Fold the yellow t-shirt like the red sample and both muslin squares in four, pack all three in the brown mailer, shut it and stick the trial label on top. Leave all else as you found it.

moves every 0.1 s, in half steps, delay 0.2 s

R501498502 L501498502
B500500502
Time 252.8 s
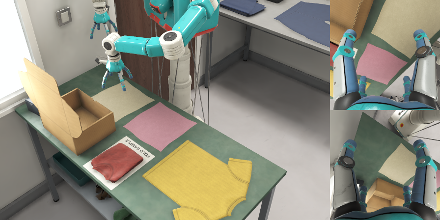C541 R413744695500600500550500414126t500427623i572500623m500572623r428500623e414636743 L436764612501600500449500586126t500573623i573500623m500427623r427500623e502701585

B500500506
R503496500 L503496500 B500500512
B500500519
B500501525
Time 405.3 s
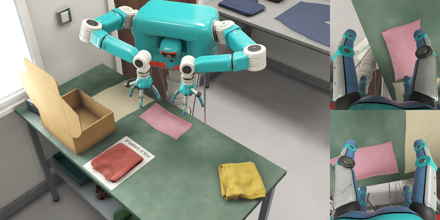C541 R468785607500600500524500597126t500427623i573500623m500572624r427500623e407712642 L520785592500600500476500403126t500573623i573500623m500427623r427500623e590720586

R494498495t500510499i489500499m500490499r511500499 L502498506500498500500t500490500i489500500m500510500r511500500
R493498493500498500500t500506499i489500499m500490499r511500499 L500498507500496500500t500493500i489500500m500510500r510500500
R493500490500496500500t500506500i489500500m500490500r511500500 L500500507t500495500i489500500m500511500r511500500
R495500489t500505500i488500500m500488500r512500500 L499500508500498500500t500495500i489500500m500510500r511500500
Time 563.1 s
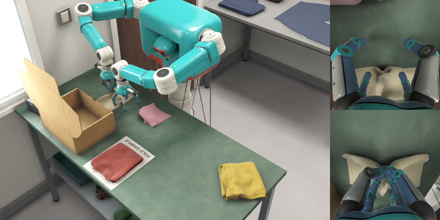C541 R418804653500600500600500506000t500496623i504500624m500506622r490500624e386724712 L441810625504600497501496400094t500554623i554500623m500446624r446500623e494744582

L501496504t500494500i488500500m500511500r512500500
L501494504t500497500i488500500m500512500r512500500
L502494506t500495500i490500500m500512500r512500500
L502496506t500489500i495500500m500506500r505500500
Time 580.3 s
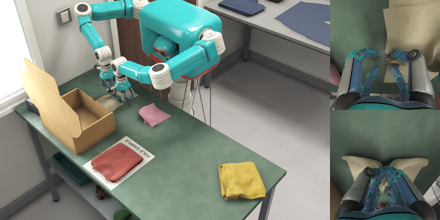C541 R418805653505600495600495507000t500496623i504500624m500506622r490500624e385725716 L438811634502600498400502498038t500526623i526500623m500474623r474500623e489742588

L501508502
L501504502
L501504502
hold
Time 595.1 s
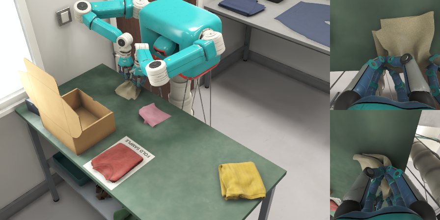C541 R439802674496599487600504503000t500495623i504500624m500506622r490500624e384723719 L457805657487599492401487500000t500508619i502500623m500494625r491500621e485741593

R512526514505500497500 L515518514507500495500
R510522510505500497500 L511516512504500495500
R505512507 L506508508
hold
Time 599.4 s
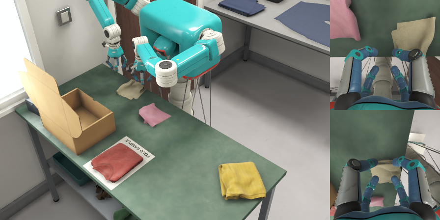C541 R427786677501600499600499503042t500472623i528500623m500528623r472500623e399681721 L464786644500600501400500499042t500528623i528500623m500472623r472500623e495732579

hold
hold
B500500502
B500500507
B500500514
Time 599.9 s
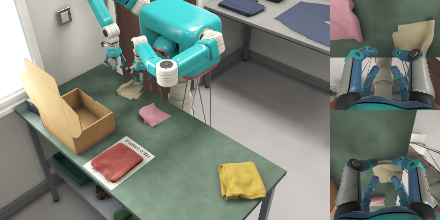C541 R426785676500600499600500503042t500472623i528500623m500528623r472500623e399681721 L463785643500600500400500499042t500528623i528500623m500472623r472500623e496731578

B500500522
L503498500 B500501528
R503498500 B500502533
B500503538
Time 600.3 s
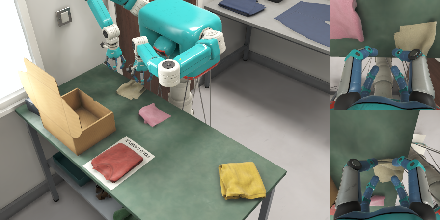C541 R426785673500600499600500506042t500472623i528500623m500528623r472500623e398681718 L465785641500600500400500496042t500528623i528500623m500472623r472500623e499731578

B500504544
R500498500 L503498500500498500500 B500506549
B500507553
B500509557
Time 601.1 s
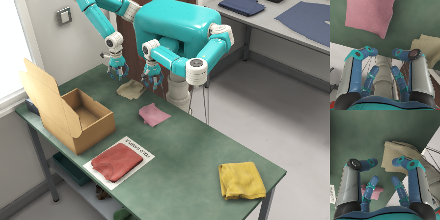C541 R433785650501600499594500534042t500472623i528500623m500528623r472500623e393681685 L479785631500600500406500467042t500528623i528500623m500472623r472500623e530731580

L502498499 B502520573
B503522578
B504524580
B504527576
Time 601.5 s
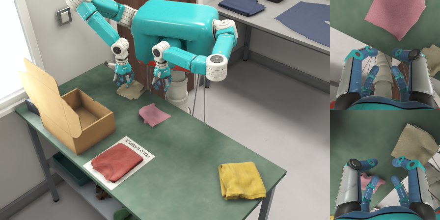C541 R442785635501600500584500554042t500472623i528500623m500528623r472500623e396681660 L492785626500600500415500447042t500528623i528500623m500472623r472500623e552731587

R500498500 B504529574
B504532572
B504535568
B503538567
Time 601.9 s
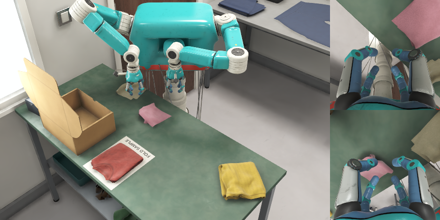C541 R458785618501600500566500575042t500472623i528500623m500528623r472500623e407681629 L508785622500600500433500426042t500528623i528500623m500472623r472500623e577731601

B503541562
B503543560
B503546557
B502549555
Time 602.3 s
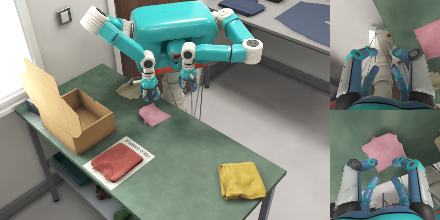C541 R477785605501600500545500589042t500472623i528500623m500528623r472500623e424681603 L524785622500600500454500411042t500528623i528500623m500472623r472500623e596731619

B501551551
B501554547
B501556543
L502498499 B500559540
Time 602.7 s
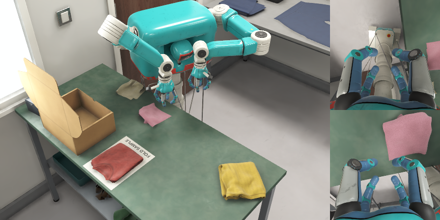C541 R496785597501600500523500597042t500472623i528500623m500528623r472500623e445681583 L537785624500600500476500403042t500528623i528500623m500472623r472500623e608731638

B499561535
B499563530
B499565524
B498567519
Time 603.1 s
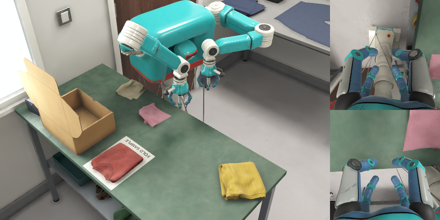C541 R512785593501600500505500600042t500472623i528500623m500528623r472500623e465681570 L548785628500600500494500400042t500528623i528500623m500472623r472500623e615731655

B498568514
B497570508
B497571502
B496572505
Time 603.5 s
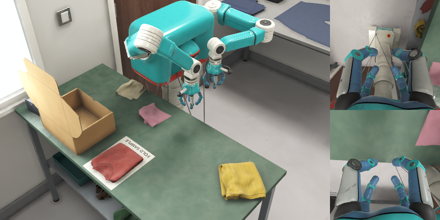C541 R524785592501600500492500600042t500472623i528500623m500528623r472500623e480681563 L556785631500600500506500400042t500528623i528500623m500472623r472500623e619731666

B495571509
B496571511
B503570522
R504498502 B516571511
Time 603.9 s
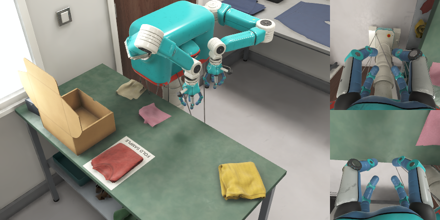C541 R523785592501600500494500600042t500472623i528500623m500528623r472500623e478681564 L555785630500600500504500400042t500528623i528500623m500472623r472500623e618731664

B531569485
B541567478
R496498498 L494496499502502499500 B549566477
B557565477
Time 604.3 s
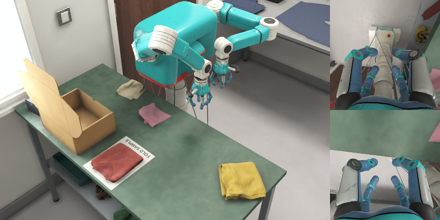C541 R536785589501600500487500599042t500472623i528500623m500528623r472500623e493681557 L565785629500600500512500401042t500528623i528500623m500472623r472500623e625731668

B561564477
B563563477
R497496502 B563562477
B558561477
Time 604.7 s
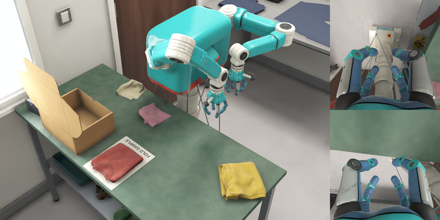C541 R553785572501600500487500599042t500472623i528500623m500528623r472500623e510681541 L582785613500600500512500401042t500528623i528500623m500472623r472500623e642731652

L498498501 B551560477
B543560477
B529560477
R495496503 B517559477
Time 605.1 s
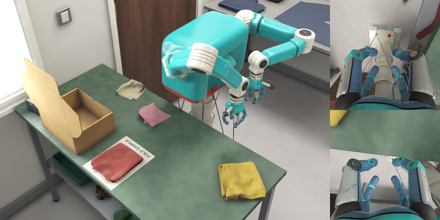C541 R571785556501600501486500599042t500472623i528500623m500528623r472500623e528681524 L600785596500600500512500401042t500528623i528500623m500472623r472500623e660731635

B507560473
B502560463
B500557472
B499554486
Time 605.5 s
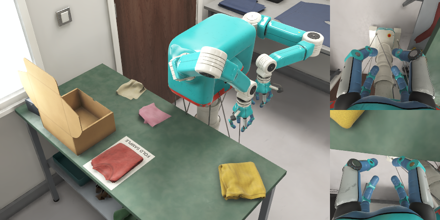C541 R573785550500600500490500600042t500472623i528500623m500528623r472500623e530681520 L604785590500600500508500400042t500528623i528500623m500472623r472500623e666731626

B500554465
L497498500 B499554442
B497551434
R497498502 B496547444
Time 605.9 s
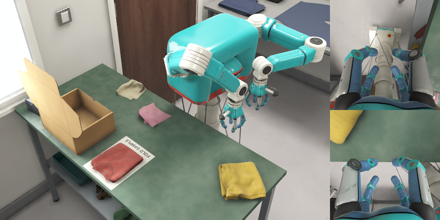C541 R565785550500600500501500600042t500472623i528500623m500528623r472500623e517681525 L600785586500600500497500400042t500528623i528500623m500472623r472500623e664731615

R503498500 B496544443
B495544425
L493496500 B494541426
B493535454
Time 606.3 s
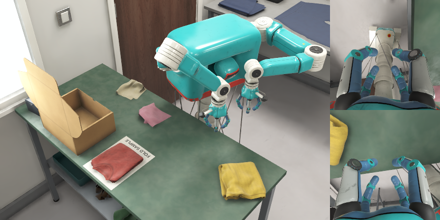C541 R547785551501600500521500598042t500472623i528500623m500528623r472500623e496681536 L588785580500600500477500403042t500528623i528500623m500472623r472500623e658731595

B494532456
B496532455
B496530462
B496528471
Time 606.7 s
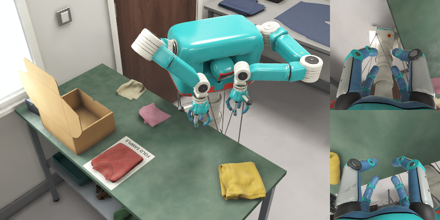C541 R529785558501600500542500591042t500472623i528500623m500528623r472500623e476681554 L575785576500600500456500410042t500528623i528500623m500472623r472500623e647731576

B497527486
R502498499
hold
hold
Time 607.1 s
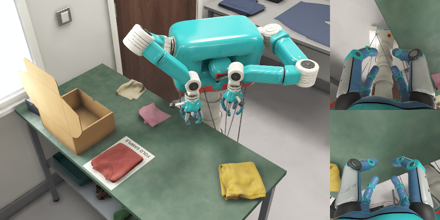C541 R522785561501600500549500587042t500472623i528500623m500528623r472500623e469681562 L570785576500600500449500414042t500528623i528500623m500472623r472500623e642731570

hold
R500498500
hold
hold
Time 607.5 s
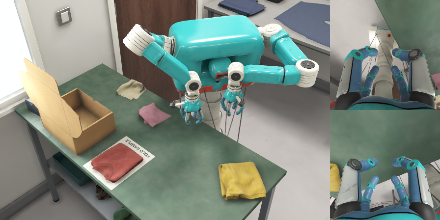C541 R522785561501600500549500587042t500472623i528500623m500528623r472500623e469681562 L570785576500600500449500414042t500528623i528500623m500472623r472500623e641731570

hold
hold
hold
R507500493500502500500t500496500i504500500m500504500r496500500 L502500489500502500500t500504500i504500500m500496500r496500500 B500500500
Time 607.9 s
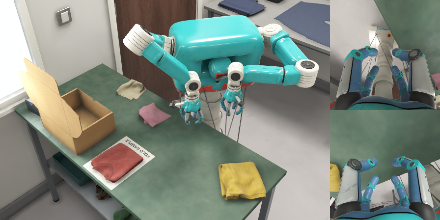C541 R522785561501600500550500587042t500472623i528500623m500528623r472500623e469681562 L570785576500600500449500414042t500528623i528500623m500472623r472500623e641731570

R515502482 L505502477
R520506473497504500500 L509506464497504500500
R524506471497506500500 L510506461
R530506466497506500500 L512508455497506500500
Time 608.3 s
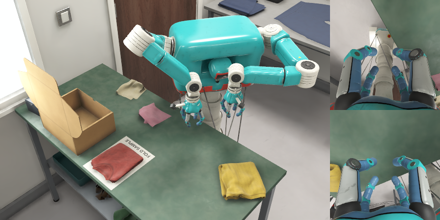C541 R523785559501600500551500586047t500469623i530500623m500530623r470500623e470682561 L570786573500600500448501415046t500530623i530500623m500470623r470500623e642731569

R533510460497506500500 L514510446497506500500
R534512454496506501500 L515510441496506501500
R535512453496508501500 L515510438494508499500
R538510454494510499500 L516512435494508499500
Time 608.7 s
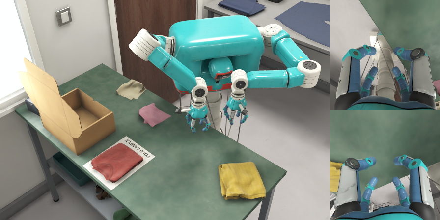C541 R529788551501600498555501584050t500468623i531500623m500532623r468500623e476685558 L573788563500600498444499417049t500531623i532500623m500469623r468500623e644732570

R539512451496510498500 L514512434496508501500
R539512448497508500500 L515512431497508500500
R539512448496508501500 L515512431496508498500
R539512451494510499500 L514512434494508499500
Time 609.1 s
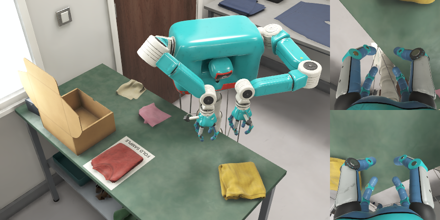C541 R538791541501600495560503580050t500468623i531500623m500532623r468500623e484690554 L576791548500600495440496420049t500531623i532500623m500469623r468500623e645733571

R535512453494510499500 L512510438494508499500
R533510457497508500500 L513510442494508499500
R531508461497506500500 L511508446496508501500
R528508463497506500500 L511508450497506500500
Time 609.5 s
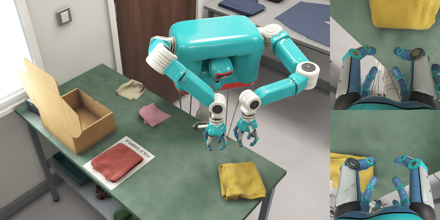C541 R547794529500600492565506576050t500468623i531500623m500532623r468500623e492696551 L580794533501600493435495424049t500531623i532500623m500469623r468500623e643734570

R526506467497506500500 L510506459497504500500
R520504473497504500500 L507504465497504500500
R518504480497504500500 L505504472497504500500
L504500485
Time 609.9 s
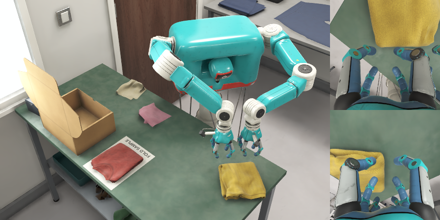C541 R553797521500600491569506572050t500468623i531500623m500532623r468500623e498702549 L582796522500600491431493428049t500531623i532500623m500469623r468500623e639735570

R502498499
hold
hold
R496498501498484501500 L504498502
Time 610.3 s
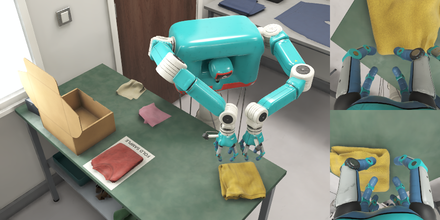C541 R555797518500600490570507571050t500468623i531500623m500532623r468500623e500705549 L583797518500599490430493429049t500531623i532500623m500469623r468500623e638736569

R490498500500470503500 L508498501
R489498498501464504500 L511498502
R490500500499464506500 L511500502
R490500500498464504500 L510500500
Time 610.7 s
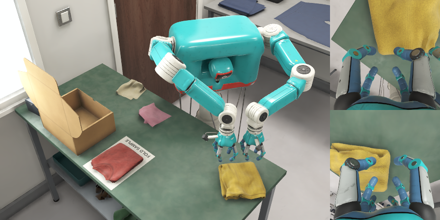C541 R554797517500599490562508578050t500468623i531500623m500532623r468500623e499705549 L584797518500599489430493429049t500531623i532500623m500469623r468500623e638736569

R490500500500464503500 L510500500
R490500500500464503500 L508502501500498500500
R493502500501464504500 L507504503
R493502500501464504500 L508502501
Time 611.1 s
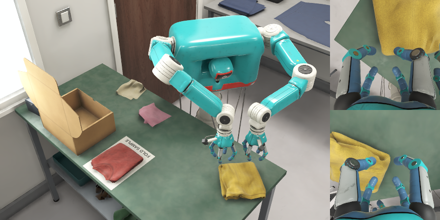C541 R552798517500599489537510592050t500468623i531500623m500532623r468500623e496706548 L586798517500599489430493429049t500531623i532500623m500469623r468500623e640736570

R493502500500466503500 L508502501
R493502500500466503500 L506502501
R493504500501464504500 L506504501
R496504501501464504500 L506504501
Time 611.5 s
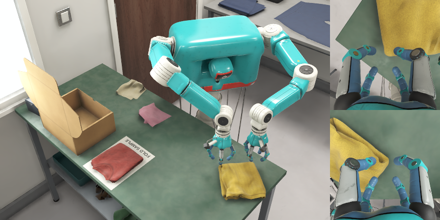C541 R551799516500599489511511599050t500468623i531500623m500532623r468500623e494708547 L588799517500599490431493428049t500531623i532500623m500469623r468500623e642737570

R496504501500464503500 L504504502
R497504502500464503500 L504504502
R497504502500464503500 L501504502
R498504501498464504500e504502499 L501504502500498500500
